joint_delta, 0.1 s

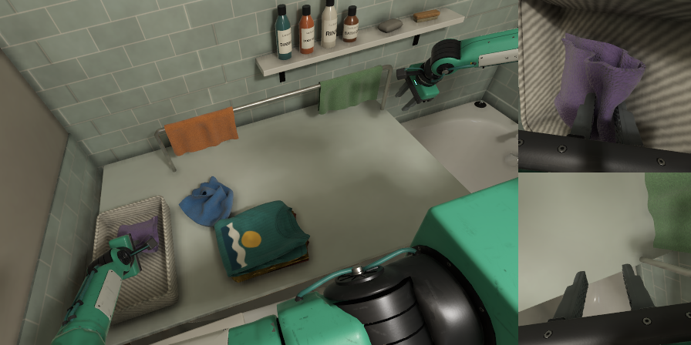R joints 106 46 -120 99 -100 51 -31, 689 -257 184, 42 10 -90, 91 -5 42, 43. L joints 32 85 -62 80 106 -18 71, 561 704 34, 67 0 -74, -74 0 -67, 23. Torso joints 698. Base. Camera 4 368 820, 66 -10 -74, -29 -95 -13

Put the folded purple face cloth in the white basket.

L506497503497493491505513 B500500500
